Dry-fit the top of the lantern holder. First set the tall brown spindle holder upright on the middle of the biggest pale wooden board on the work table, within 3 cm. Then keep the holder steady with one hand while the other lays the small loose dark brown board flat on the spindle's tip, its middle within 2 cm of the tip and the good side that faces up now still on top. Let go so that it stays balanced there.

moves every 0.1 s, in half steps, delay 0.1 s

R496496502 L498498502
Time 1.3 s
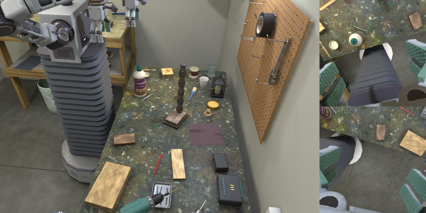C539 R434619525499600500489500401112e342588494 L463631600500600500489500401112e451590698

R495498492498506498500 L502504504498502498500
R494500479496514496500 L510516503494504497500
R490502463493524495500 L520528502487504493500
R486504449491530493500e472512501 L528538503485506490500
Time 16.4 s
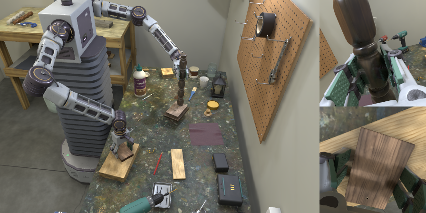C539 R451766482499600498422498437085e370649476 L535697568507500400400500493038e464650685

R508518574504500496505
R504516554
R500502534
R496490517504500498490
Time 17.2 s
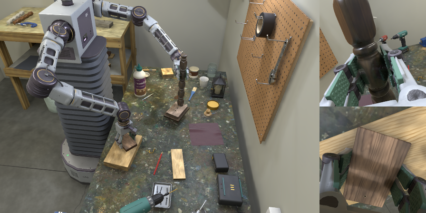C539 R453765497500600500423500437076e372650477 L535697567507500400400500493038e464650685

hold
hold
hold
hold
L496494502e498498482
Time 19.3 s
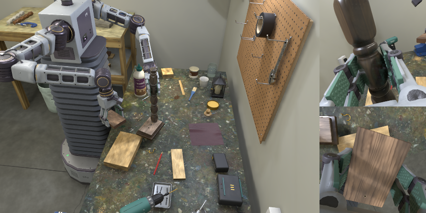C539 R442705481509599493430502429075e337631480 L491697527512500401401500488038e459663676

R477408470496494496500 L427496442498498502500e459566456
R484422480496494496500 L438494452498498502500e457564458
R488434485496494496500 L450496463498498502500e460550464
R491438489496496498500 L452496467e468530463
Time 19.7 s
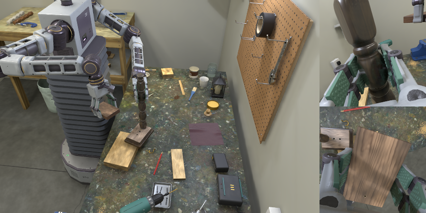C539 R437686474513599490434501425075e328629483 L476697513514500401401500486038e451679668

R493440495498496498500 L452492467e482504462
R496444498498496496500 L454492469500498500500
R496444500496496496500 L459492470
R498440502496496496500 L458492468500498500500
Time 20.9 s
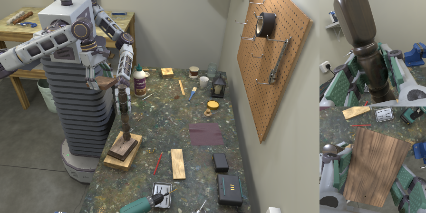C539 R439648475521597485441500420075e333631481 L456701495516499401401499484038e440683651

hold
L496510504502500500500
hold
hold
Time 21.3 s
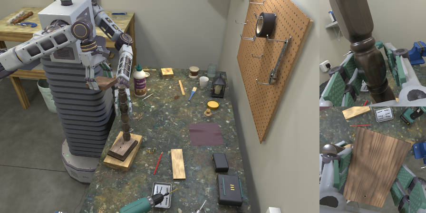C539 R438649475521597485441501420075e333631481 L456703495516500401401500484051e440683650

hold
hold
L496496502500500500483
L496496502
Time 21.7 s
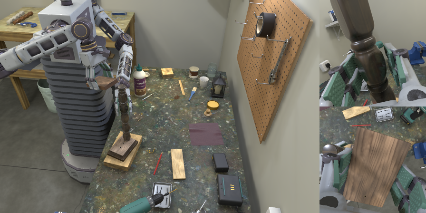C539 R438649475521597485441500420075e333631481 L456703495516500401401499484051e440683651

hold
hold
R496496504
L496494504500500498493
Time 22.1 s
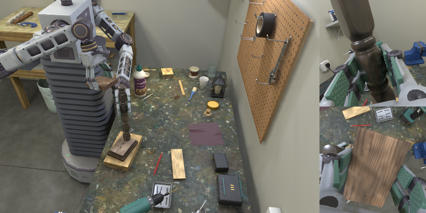C539 R439649475521597485441500420075e333631481 L456703495516500401401499484038e440683650

L496494504500500498504
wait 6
R498496504 L496492504
L497492506
hold
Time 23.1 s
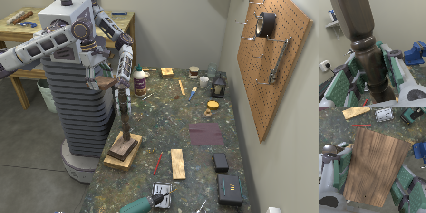C539 R438649475521597485441501420075e333631481 L456703495516500401401499484038e440683651

R496494504
hold
R499496506
R510502519502500504500
R524508538505498510500 L496494502500500500500
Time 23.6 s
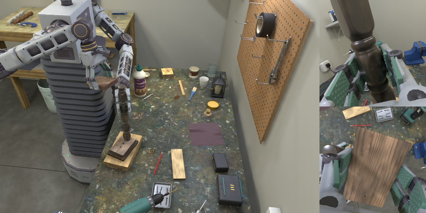C539 R439649475521597485441501420075e333631481 L456703495516500401401500484038e440683651

R540514556510498515500
R552520569512500519500 L496494504
R552522573514500519500
R548524569514500517500
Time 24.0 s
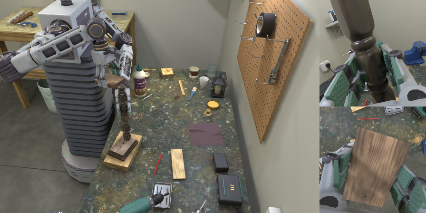C539 R447652486511599492441500419075e349632477 L456703495517500401401500483038e440683651

R534528551509500513500
R518532532505500508500
R504530516
R499524508
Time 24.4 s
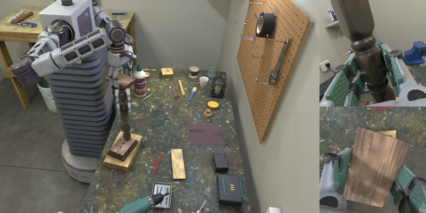C539 R456660497500600499441499419075e363635475 L456703495516500401401499484038e440683651

R498518504
R498512502
R498506502
R498500502500500500526
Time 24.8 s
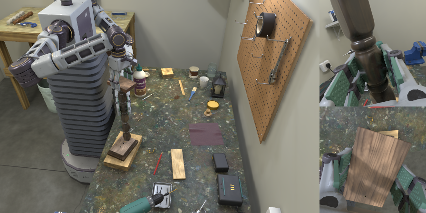C539 R456665498500600499441500419076e362635475 L456703495517500401401500483038e440683651

hold
hold
hold
hold
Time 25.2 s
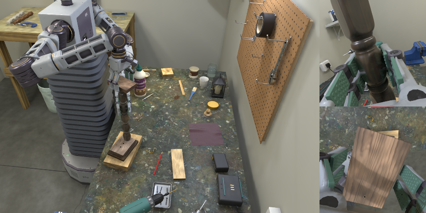C539 R456666497500600500441500419100e362635475 L456703495516500401401500484038e440683651

hold
hold
hold
L496494502500500500540
L496494502500500500540
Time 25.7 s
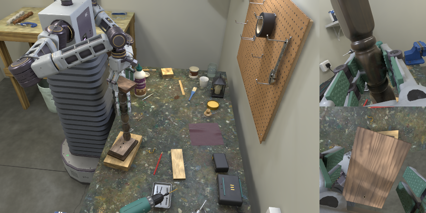C539 R456665497500600500441500419102e362635475 L456703495517500401401500483038e440683651

L494494505500500500540
L496496504500500500528
L498496504
hold
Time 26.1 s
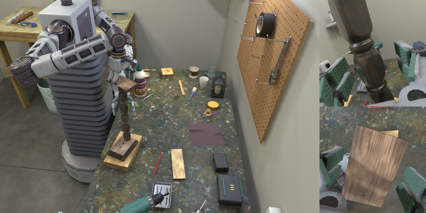C539 R456665497500600500441500419102e362635475 L455703495516500401401499484085e440683651

hold
hold
R496484504 L494494517
R496456504 L489494543
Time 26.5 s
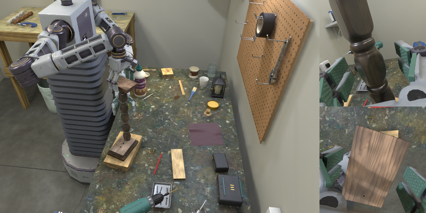C539 R456665497500600500441500419102e362635475 L456703495516500401401499484085e440683651

R498432504497500494500 L486494572
R502418504492502485500 L484494592
R509422509489504475500 L481494605
R522436518487506469500 L482492611
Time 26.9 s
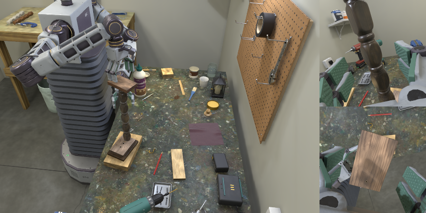C539 R457651498508600496440502420102e364635475 L453703512517500401401499483085e448682664

R536458532484508468497 L488490608
R554476550484508468500 L498484607500500498500
R564494565485510469500 L510480606500498500500
R565512577487512473500e561508507 L525472602502494500500
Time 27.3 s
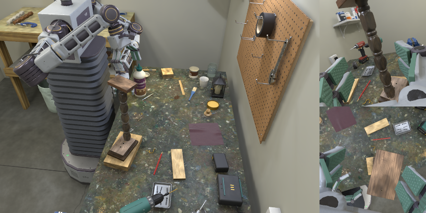C539 R467643506531593483437508423099e367634476 L451701536518501402402500482085e454679687

R557528582490512479500e565508509 L535466599504492500500e505476548
R547544581494514483500 L541458594502492502500e511448585
R532564575498516486497 L544458594504492502500e507440584
R519578560501518492500 L550450589504490500500e497442583
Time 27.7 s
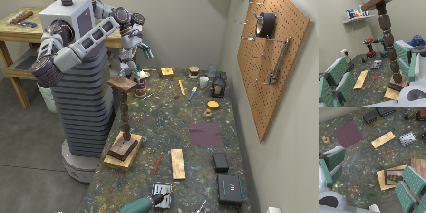C539 R480652523543586473430512430099e382637478 L460694557524504403403499476085e457669707

R505594546502520496496 L550456589504490502500e489448582
R496600537502520498500 L550456589504492502500e483448580
R489598531502520500500 L548456589504492500500
R483598528504522502500 L550456589504490500500
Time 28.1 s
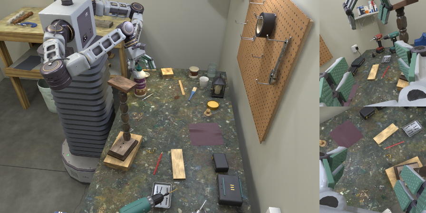C539 R481673533541585467420515441094e389642480 L471685577530508405405499469085e455656726

R475600527504522502500 L550456591504490502500
R471598525504520502500 L550456589502490502500
R466598524504520502497 L545460580502492500500
R462598518504522502500 L535468563502494500500
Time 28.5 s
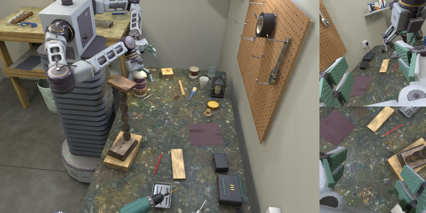C539 R476696538534587464412516456094e392649481 L482676596538510408407499462085e447645743

R459598515504522502496 L520478540502496502500
R457596513504522502500 L508490517
R461598508506522503500
R468600502506526503500
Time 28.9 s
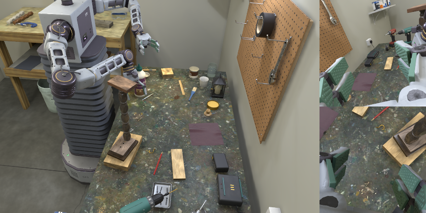C539 R467718541527588461405516473089e393657483 L486673603539512409408499460085e442641750

R475602493505530506500
R484600486507532507500
R494592479507534507497
R499580476509534509500
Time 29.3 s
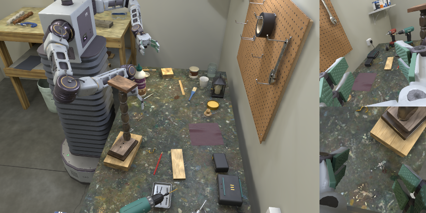C539 R463742539513591460401513496089e393665486 L486673603540512409408499460085e442641750

R499564476511532511500 L498496500
R500548480513532513500
R498546482513526513500
R494564481509514507500
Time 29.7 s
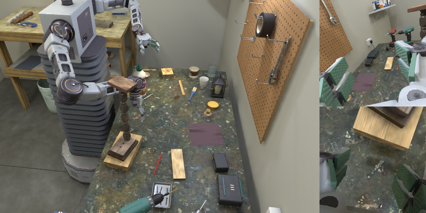C539 R464756534495594467403503522086e395670488 L486673603539512409408499460085e442641750

R491572477502506502497
R492560479
R494540487
R496516496
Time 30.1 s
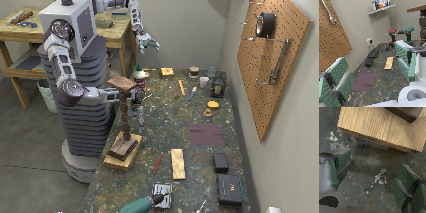C539 R462771529491595470404500527083e394674490 L486673603539512409408499460085e442641750

hold
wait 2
R498496500
hold
hold
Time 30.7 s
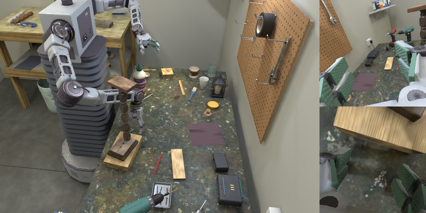C539 R462772528492595470404500527083e394675490 L486673603539512409408499460085e442641750

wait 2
L498498500
R500498498 L498500500
L498500500
hold
R498496502
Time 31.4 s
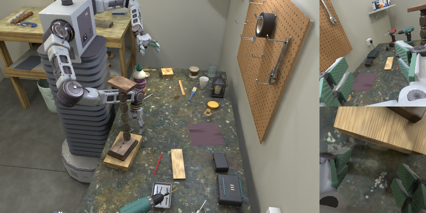C539 R462772528492595470404500527083e394675490 L486673603539512409408499460085e442641750

hold
R496496498
R493498489502500500500
R492498481
R491498477
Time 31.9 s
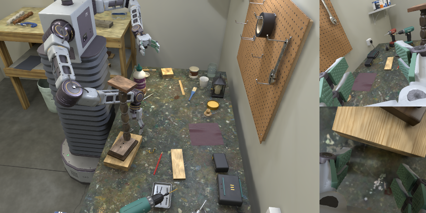C539 R462772526492595470404500527083e393674490 L487673603539512409408499460085e442641750

R491500477
R492500479
R492498479
R489498473
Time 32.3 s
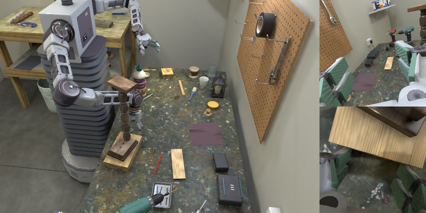C539 R460772522492595471403500526083e391673488 L486673603540512409408499460085e442641750

R488498465498500500500
R485500457
R483500452
R482498450
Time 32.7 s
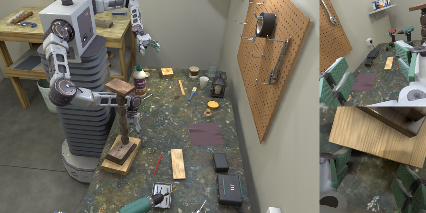C539 R458772515492595471403500526083e387670486 L486673603539512409408499460085e442641750

R482498450498500500500
R482498450498498500500
R485498451
R484498449
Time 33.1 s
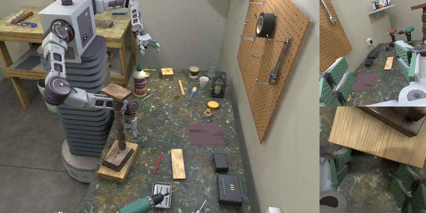C539 R455773505492595470403500525083e383666483 L486673603539512409408499460085e442641750

R485498455
R486498463
R491498477500500500500
hold
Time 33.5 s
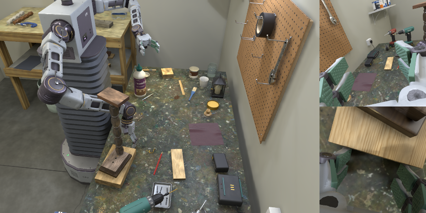C539 R453773496492595471403500525083e379663481 L486673603539512409408499460085e442641750

hold
hold
R495498489
R491498477
R488498463
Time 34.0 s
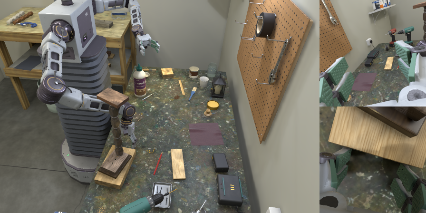C539 R453773495492595471403499524083e378663481 L487673603539512409408499460085e442641750

R485498455
R484498447
R484498447
R486498449
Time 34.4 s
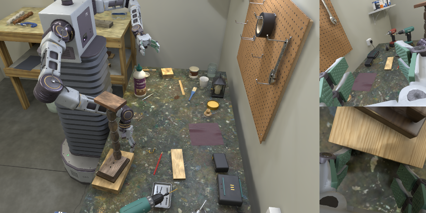C539 R450772488492595471403499524083e375660479 L487673603539512409408499460085e442641750

R484498447
R484498449
R485496451
R485496457
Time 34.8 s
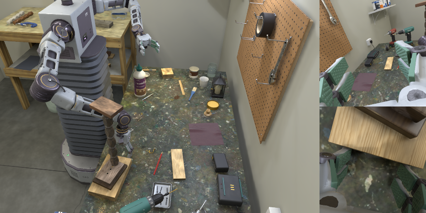C539 R448773478492595471403499524083e373658478 L486673603539512409408499460085e442641750

R488498467
R492498483
hold
hold
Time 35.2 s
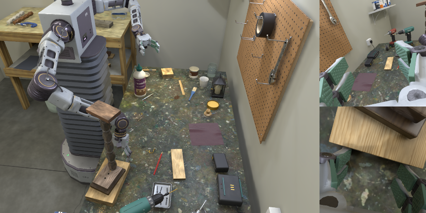C539 R447772472492595471403499524083e371656478 L486673603539512409408499460085e442641750

hold
R502490522498500500500
R509478545
R519454562
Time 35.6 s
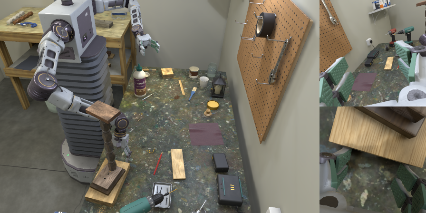C539 R447772473492595471403499525083e371656478 L486673603539512409408499460085e442641750

R523432562
R524416552
R521412542
R517428530
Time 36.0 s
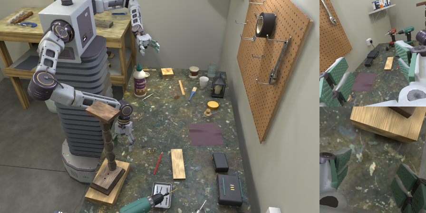C539 R452759486492595470403500524083e372654478 L487673603539512409408499460085e442641750

R510450521
R505472511
hold
hold
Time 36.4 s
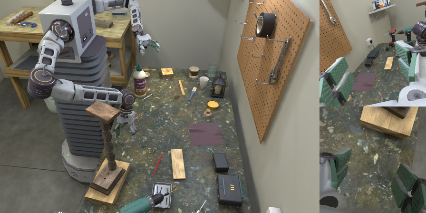C539 R455748490492595470403500525083e372652477 L486673603539512409408499460085e442641750

hold
hold
hold
hold
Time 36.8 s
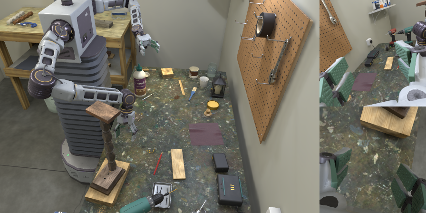C539 R455748490492595470403499525083e372652477 L486673603539512409408499460085e442641750

hold
hold
hold
